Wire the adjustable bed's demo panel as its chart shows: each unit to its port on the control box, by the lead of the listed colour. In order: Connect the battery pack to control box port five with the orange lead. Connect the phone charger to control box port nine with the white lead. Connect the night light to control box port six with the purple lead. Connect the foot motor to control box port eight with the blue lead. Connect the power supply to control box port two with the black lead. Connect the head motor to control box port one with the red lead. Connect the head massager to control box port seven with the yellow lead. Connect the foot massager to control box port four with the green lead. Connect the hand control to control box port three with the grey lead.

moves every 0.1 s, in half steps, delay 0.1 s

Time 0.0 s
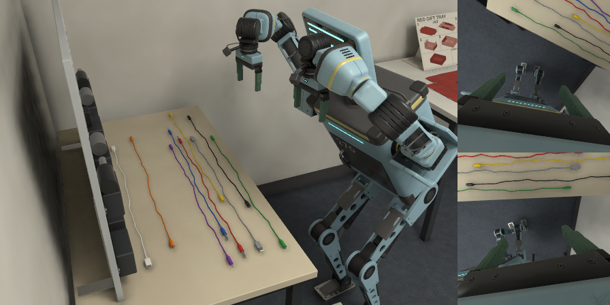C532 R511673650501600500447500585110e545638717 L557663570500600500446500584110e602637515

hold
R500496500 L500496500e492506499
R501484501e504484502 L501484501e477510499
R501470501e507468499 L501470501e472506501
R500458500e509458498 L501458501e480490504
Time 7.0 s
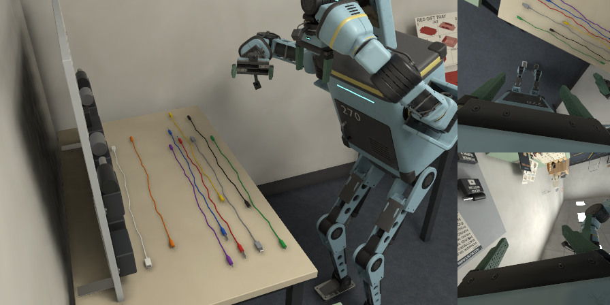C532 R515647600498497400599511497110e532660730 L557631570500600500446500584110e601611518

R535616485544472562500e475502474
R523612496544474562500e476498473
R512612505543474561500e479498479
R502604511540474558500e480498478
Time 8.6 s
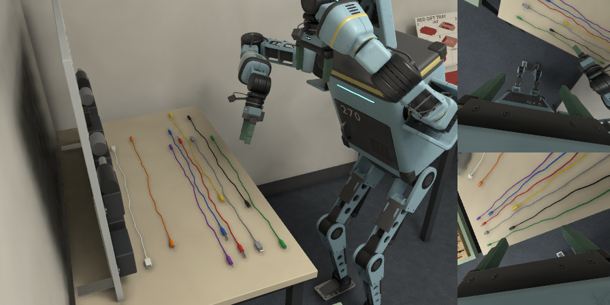C532 R506714614473588460483536592110e517656712 L557631570500600500446500584110e601612518

R466502519521492527500
R471502518520492522500
R474498515519494521500
R478498514514496519500
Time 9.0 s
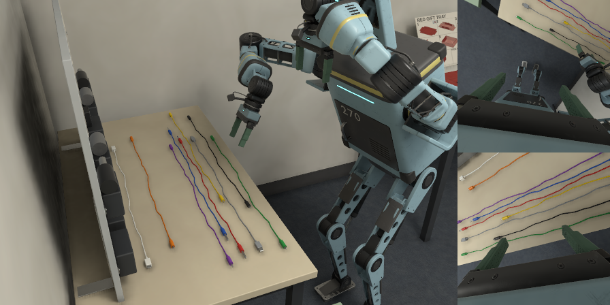C532 R499715618458586472470516594110e515655710 L557631570500600500446500584110e601612518

R481498512510496515500e498488491
R485498508509496510500e498490494
R490498506508498509500
R494500505505498506500
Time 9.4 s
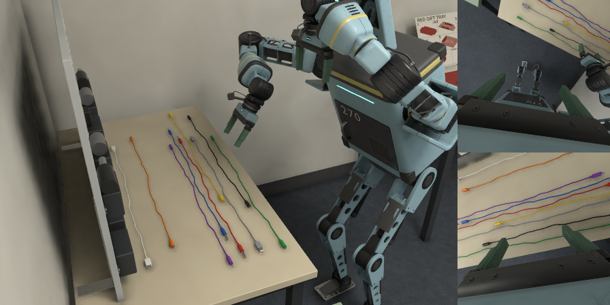C532 R494715621449583478466503594110e514654708 L557631570500600500446500584110e601612518

R497500503
hold
hold
R500500500500502500496 L504516486497500503496e515500484
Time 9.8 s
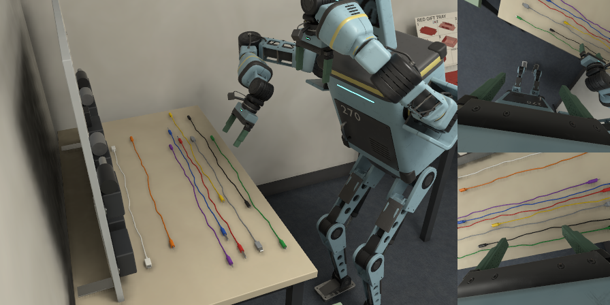C532 R493715621447582480465500594110e514654708 L557631570500600500446500584110e601612518

R500500500500502500486 L506536468495498507486e535496467
L510558445492496509500e554498447
R501498499500500500490 L514576429492496512490e557514434
L515586420491494514500e554532428
